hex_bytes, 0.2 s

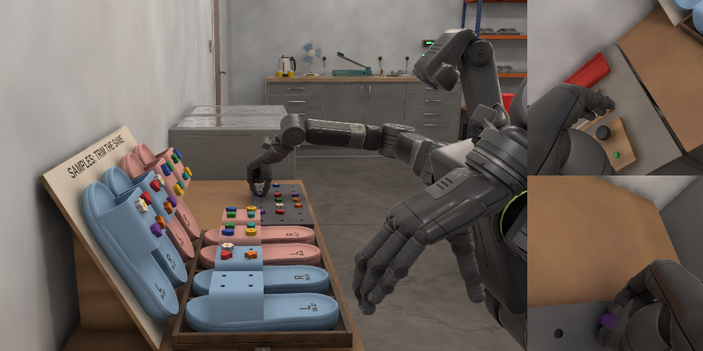R -12 417 1496, 0 100 0, -82 0 58, 6, tips 15 32 124, 16 62 125, 7 44 69, -9 40 61, -21 40 56. L 163 246 493, 0 100 0, 100 0 2, 96, tips 15 12 123, 21 -106 124, 4 -106 125, -13 -107 122, -28 -104 102. Base. Camera 432, 0 24 97, 100 0 0

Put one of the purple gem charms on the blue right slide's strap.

7FF7FD7B6800800800FFF8008008008008008008018017EC7FA7FF7F0800800800800800800800800800000800800800800800800800800800800800800800800800800800800
